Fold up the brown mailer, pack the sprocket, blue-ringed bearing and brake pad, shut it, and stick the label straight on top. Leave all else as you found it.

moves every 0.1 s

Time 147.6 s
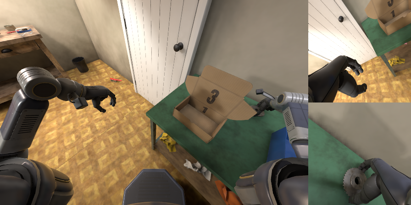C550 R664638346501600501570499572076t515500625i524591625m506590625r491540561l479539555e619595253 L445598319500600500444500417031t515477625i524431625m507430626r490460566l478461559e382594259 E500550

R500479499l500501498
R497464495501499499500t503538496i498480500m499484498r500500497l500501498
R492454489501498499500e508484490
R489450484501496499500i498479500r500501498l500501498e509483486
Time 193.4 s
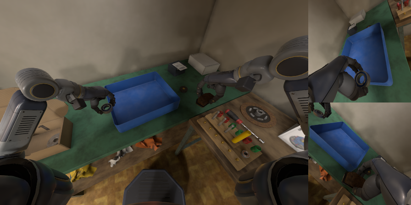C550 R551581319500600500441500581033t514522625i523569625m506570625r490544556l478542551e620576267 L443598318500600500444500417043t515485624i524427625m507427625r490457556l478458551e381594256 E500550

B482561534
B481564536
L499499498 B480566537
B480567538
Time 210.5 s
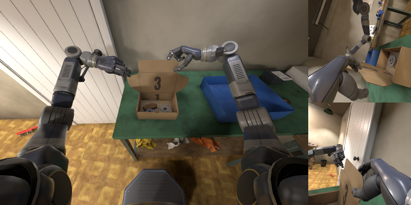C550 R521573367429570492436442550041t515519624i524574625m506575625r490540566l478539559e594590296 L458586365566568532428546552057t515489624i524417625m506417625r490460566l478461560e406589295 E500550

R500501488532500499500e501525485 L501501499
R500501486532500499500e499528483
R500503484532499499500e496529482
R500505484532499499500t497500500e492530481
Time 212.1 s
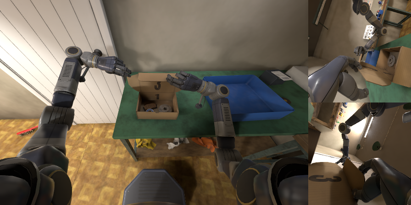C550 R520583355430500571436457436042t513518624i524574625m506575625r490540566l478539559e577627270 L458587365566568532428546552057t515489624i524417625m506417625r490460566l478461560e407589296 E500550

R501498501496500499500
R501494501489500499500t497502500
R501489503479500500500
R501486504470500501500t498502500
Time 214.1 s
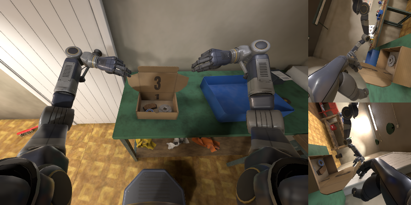C550 R551577362434567533427452452041t515519624i524575625m506575625r490540566l478539559e598587294 L458587365566568532428546552057t515489624i524417625m506417625r490460566l478461560e406589295 E500550

R488528506
R489519504501500499500e496505502
R494509501
hold
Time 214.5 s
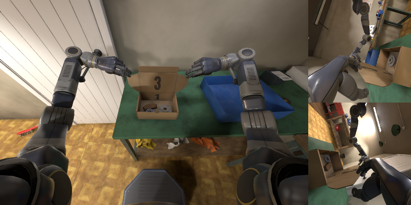C550 R547587365435568534427455449041t515519624i524575625m506575625r490540566l478539559e596590294 L458587365566568532428546552057t515489624i524417625m506417625r490460566l478461560e406589295 E500550

R500499498500500500500
hold
Rt500496500i500504500m500504500
R499500499t500492500i500508500m500508500 L501501499
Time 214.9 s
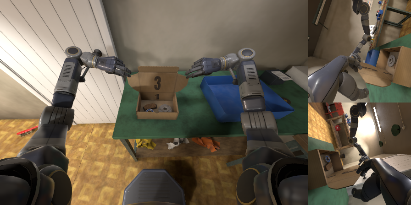C550 R547587365435568534427455449045t515517624i524577625m506577626r490540566l478539559e596590294 L458587365566568532428546552057t515489624i524417625m506417625r490460566l478461560e406589295 E500550

R498502499 L502502499
R496505500 L504505500
R494508500 L506508500
R493512500 L508511500
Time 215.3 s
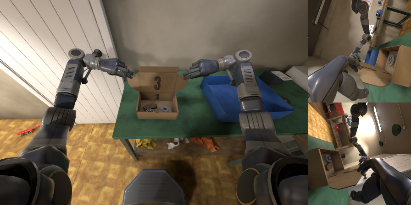C550 R545590365435568534427455449056t515511624i524582625m506583626r490540566l478539559e595592294 L460590366566568532428546552057t515489624i524417625m506417625r490460566l478461560e407590295 E500550

R491515499500501500500 L509513500e503505499
R490516498499502500500 L510515499499498500500e501508497
R490515497497505501500 L510516497497496499500
R492511494493511503500 L508512494493490498500
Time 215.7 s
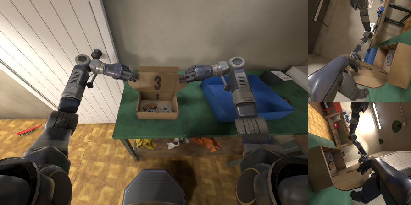C550 R541596364436568535424452455057t515511624i524582625m506583626r490540566l478539559e594597292 L465596365565568533426548547057t515489624i524417625m506417625r490460566l478461560e408595293 E500550

R494506491489517504500 L505506491490484497500
R495501488489522504500 L504502488489479496500
R495500486491526503500e504529464 L504500486490475497500
R493500486494528501500e502528462 L506499485494472499500
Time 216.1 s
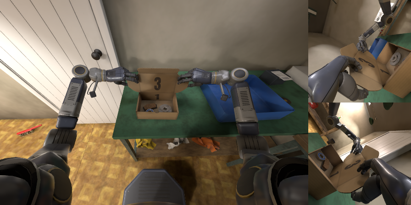C550 R540598360447572545417444492057t513510624i524582625m506583625r490540566l478539559e595610279 L466598361555572543418556512058t513490624i524417625m507417625r490460566l478461560e405608281 E500550

R491499487497529499500e497526464 L508499486497470501500m500500501
R490499488498529498500t503500500 L509499487498470502500
R489499489499529498500t503501500 L510499488499471502500t503499500
R489499490499528499500 L511499490499472501500e504513482
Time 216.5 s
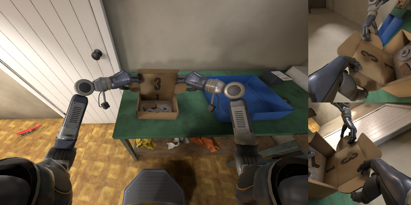C550 R536598357473574561421447529058t514510624i524582625m506583625r490540566l478539559e593620265 L469598357529574560420553474059t513491624i524417625m507417626r490460566l478461560e406618267 E500550

R489499492499527499500t504502501 L511498491498473501500t503498500m499501500e505508491
R488500494498526498500 L512498492498474501500t503498500e513509501
R487500495498526498500 L513499493498474501500t503497500
R488500496498526499500t503502500 L513500495498473501500t503497500
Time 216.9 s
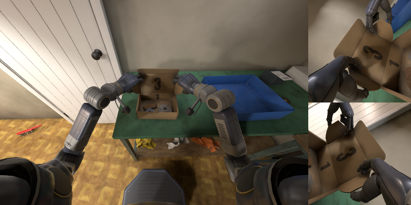C550 R532598355499576565437449559058t515510625i524582625m506583625r490540566l478539559e586626263 L473598355504576565436552443058t515490624i524417625m506417626r490460566l478461560e411623266 E500550

R488500497497527500500t501502500i500498500m500498500r500500499 L512500497497473501500
R489499498498524500500t500507499i499496500m500496499r500500498l501500499 L511499497498475501500
R492499499499518500500t500511499i499494500m500494499r500500497l501500497 L508499498499481500500
R495499499499511499500t501508499i500497499m500497499r500500497 L505499498499489500500
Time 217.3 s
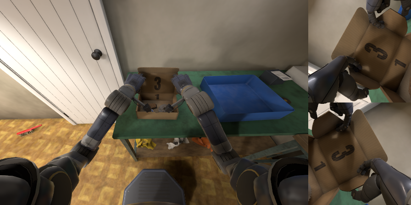C550 R529598354517578561459450576048t514515624i523578625m506579625r490540564l479539557e576626271 L476598354484577561457550425056t515489624i524417625m506417626r490460566l478461560e423624274 E500550

R498499499499505499500t501506500i500496500m500495500r500500497l501500497 L502500499
R501500500500499500500r500500497 L499500500500501501500
R503501500500493500500t501502500r500500497l500501498 L496501501500507500500t499501500
R506501500501486500500t502501500r500501498 L494501501500514500500t498501500
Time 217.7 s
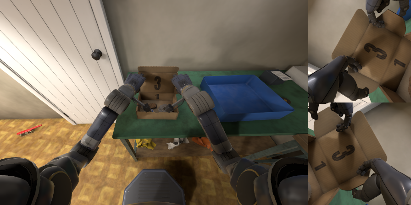C550 R530598354515578561454450574044t513517624i523575625m507576625r490540560l479540554e576626272 L476598355487578562453550427056t516488624i524417625m506417626r490460566l478461560e423624274 E500550

R510501502501478500500t502500500m500499500r500501500l500500501 L490500502501522500500e474499480
R512500503502474500500i500501500r500501502 L488499502502527500500t499501500e467494479
R512499503503473501500t501500500l500499502e522495485 L487499503503528499500e467491483
R511500503503472501500t501500500r500500502l500500502e511497493 L488500504503527499500e479493489
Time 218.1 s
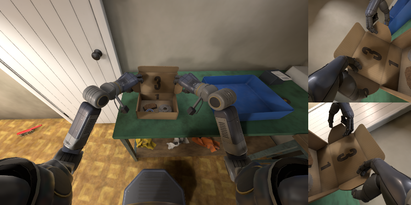C550 R534598356490576565430448550045t514516624i523575625m507576625r490541562l479540556e585625264 L472598356512575565429552452057t515489624i524417625m506417626r490460566l478461560e410622266 E500550

R511499503504471500500l500500502e502498503 L488500505504528500500e494497498
R511498503505468499500t501501500i500499500m500499500r500500502e503493514 L488499505504532501500e498495509
R511496502505467499500t501495500i500507500m500507500l500499502e511485521 L488496503505533500500
R513490499505469500500r499500502l500500502 L486490500505531500500
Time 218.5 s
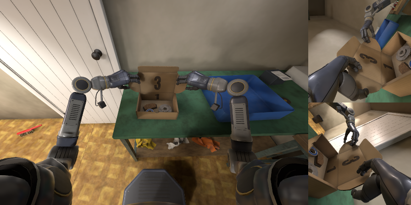C550 R538597357462572558416447510051t515514624i523579626m507579625r490541564l479539558e588622268 L467597358540572557416553492057t515489624i524417625m506417626r490460566l478461560e407619268 E500550

R516484493504475500500 L483484494505525500500
R518477486502485500500t500498500r500499502l500500501 L481476487502515500500
R518473484498494499500 L481473486498506501500
R515476493490501499500 L485476494490499502500
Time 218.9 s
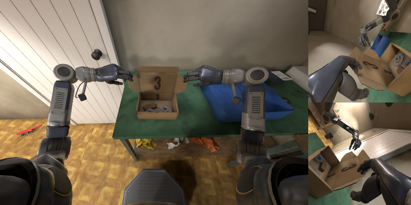C550 R546587352452572550415448493057t515511624i523582625m507583625r490540566l478539560e595614274 L460587353549572549415553508057t515489624i524417625m506417626r490460566l478461560e402610274 E500550

R509483507481505498500 L492483507481495503500
R504490523472509497500e515460527 L498490523473492504500e490459529
R500495532467511497500e509454533 L501495532468490505500
R499496533467511497500e501453535 L502496533467489505500
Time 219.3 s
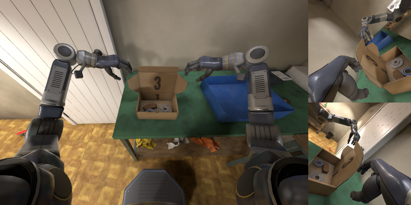C550 R547584362460589520414456526057t515511624i523582625m507583625r490540566l478539560e600598285 L458584363541589519414544476057t515489624i524417625m506417626r490460566l478461560e398594285 E500550

R499496529471509497500 L503497529471490505500
R500497520479507498500 L502498520479492504500
R500498512487505498500 L501498512487495502500
hold
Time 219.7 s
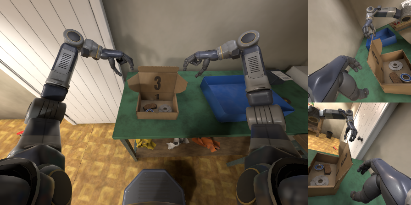C551 R547583369464593497416469545057t515511624i523582625m507583625r490540566l478539560e597583296 L459583370536593496415531457057t515489624i524417625m506417626r490460566l478461560e403579296 E500550

R499499500
hold
L500499499500500500500
hold
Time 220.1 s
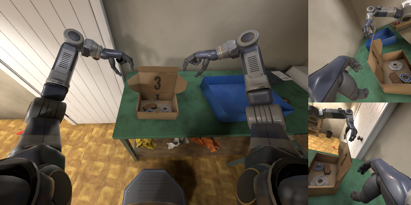C550 R547583369464593497416469545057t515511624i523582625m507583625r490540566l478539560e597583296 L459583370536593496415531457057t515489624i524417625m506417626r490460566l478461560e403579296 E500550

hold
R495503498500499500500 L504503498501501500500
R489506497501498500500 L510507496501502501500
R480512496501496499500 L520513494501503501500
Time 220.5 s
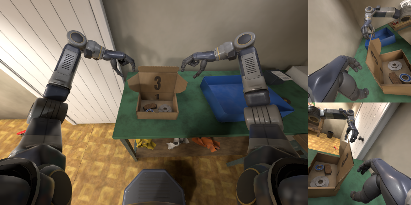C550 R544585369465593497415469543057t515511624i523582625m507583625r490540566l478539560e596584296 L462585369535594496414531459057t515489624i524417625m506417626r490460566l478461560e404580297 E500550

R472516494501496499500 L527516492501503500500
R469515492500500500500 L529515490500499500500e504514498
R471512490499506502500 L528511488498494499500e500514494
R477506490497512503500 L521506488496488497500e496516490
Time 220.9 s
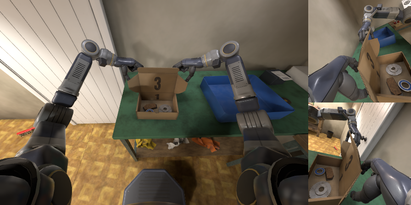C551 R531592365464593497417469546057t515511624i523582625m507583625r490540566l478539560e594591295 L474592365536593496416531455057t515489624i524417625m506417626r490460566l478461560e405586295 E500550

R484503490495516504500 L515503489496483496500e493516488
R487502488497516506500 L512502488497483494500
R487503485500514508500e504524479 L512503485500487492500
R489505480506506510500e501530473 L510505479506495490500
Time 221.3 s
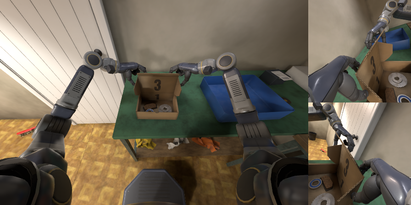C550 R526593360455589504432463564059t513508624i523582625m507583625r490540566l478539560e595600288 L480593361545589504431537438060t513492624i524417625m506417626r490460566l478461560e402595289 E500550

R493508475511499511500t502503500 L507508474511502489500t503497500
R496511472514494511500t503504500 L503511472514506488500t504496501m501500500
R499513472516491510500t504504500 L499513472515509489500t505496501
R501515473517489509500t505504501 L498515474516511490500t505496501
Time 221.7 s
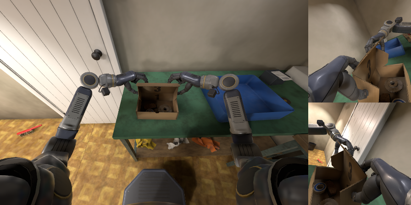C550 R524597350441579517435440547058t513510624i523583625m507583625r490540566l478539560e592617273 L481597350560578516434560454058t514490625i524417625m507417626r490460566l478461560e404613274 E500550

R501518475517487508500 L497518475516512491500t505496500
R501520478516486506500t505504501i501500500 L497520478516513493500
R502520482514487505500 L497520482515513495500
R502516487511490503500t504503500 L497516487511510497500e506508491
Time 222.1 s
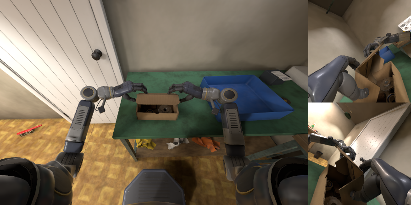C550 R525605342430568522435427520057t516511625i524584625m507583625r490540566l478539560e584627263 L480605342570568521435573481057t516489624i524416625m507417626r490460566l478461560e412624263 E500550

R501511491507493502500 L498510492507507498500
R500505495504496501500 L500505495503504499500t501497500i500502500
R500501498501498499500t501502499i500498499 L500501497500502500500
R500499500499498495500 L500498499499503505500
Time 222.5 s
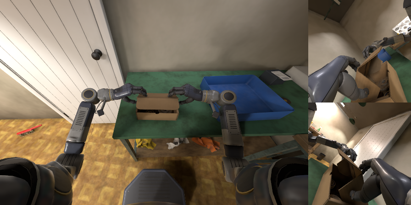C550 R525607340429568521434426513058t517511624i524584625m507583625r490540566l478539560e583628262 L480607340571567520434574488057t516489624i523416625m507417626r490460566l478461560e412625262 E500550

R500496502497496491500i500497500 L500495501498505510500t501497500
R500493505496492483500t500502500e526471533 L500490502497508518500t500497500i501502500
R500491508495489476500e530456545 L500487503495511525500i501503500
R498492512494488472500t499502500e523447552 L500486503494510529500t499499500
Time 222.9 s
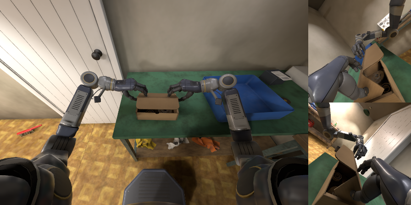C550 R526605343450586508414449507055t517512624i524582625m507583625r490540566l478539560e592616275 L479604341549587507413550494054t516487624i524418625m507417626r490460566l478461560e404611275 E500550

R495492515494490471500t498499500 L501485502495507530500t499502500
R489493521495494470500i500501500 L504484500496501531500i500500501
R483495527498498471500 L506485498496495532500t499502500i500499500e503441535
R475498531499502478500 L508487496497490530500e509445530
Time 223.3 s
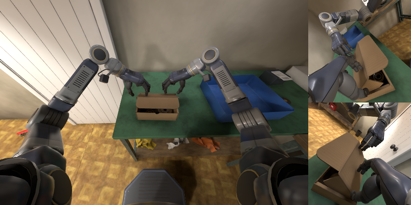C550 R522603353491600500400491502056t515511624i524582625m507583625r490540566l478539560e591592297 L479598341504600499401504490056t515489624i524418626m507417626r490460566l478461560e402586293 E500550

R468501532500505486500 L510489496498486526500i500499500e513452524
R463505532501506493500 L514492494498480518500
R463510531501507498500 L517495492498474510500i499499500
R471522525501506500500 L520497491498469504500
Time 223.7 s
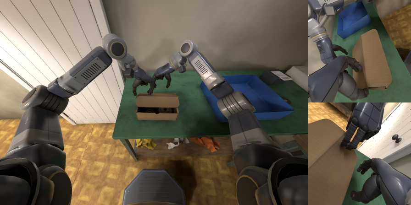C550 R506607367501600499401501511056t515511624i524583625m507583625r490540566l478539560e576581308 L484595339481598492411480459056t515489625i523417626m507417626r490460566l478461560e407570301 E500550

R482532519 L521498490499467499500
R493537511501502501500e490513499 L523499488499469493500e501498502
R499535504e498514496 L523499486498471487500i501500500
R501526499 L522499485498474482500
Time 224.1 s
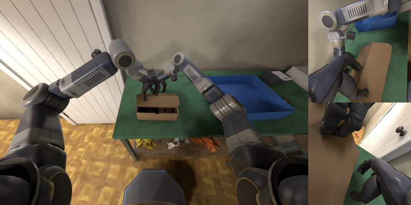C550 R503622371501600500401501513056t515511624i524583625m507583625r490540566l478539560e571586309 L495595334500599485437488424057t515489624i524417625m507417626r490460566l478461560e408569302 E500550

R500516498 L522499485499478479500
L517499487499484482500
R500501499 L510500491499490488500
L505500496500495494500
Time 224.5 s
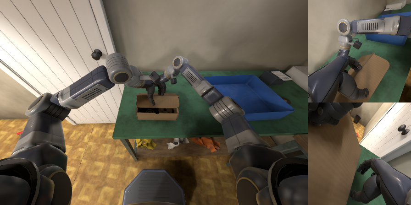C550 R503625371500600500401500513056t515511624i524583625m507583625r490540566l478539560e571588308 L502594330526596487453500412057t515489624i524417625m507417626r490460566l478461560e406578299 E500550

L502500498
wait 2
Lt501500500
R500500498
R500500496 Lm499500499
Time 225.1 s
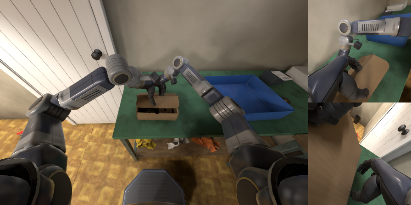C550 R503625371500600500401500513056t515511624i524583625m507583625r490540566l478539560e571588308 L502594330526596487453501412057t515489624i524417625m507417626r490460566l478461560e406578299 E500550

R500500494
R500500492 L500501499503500499500
R500500492 L500502499508501497500t499500500
L499504498514501495500t499500500
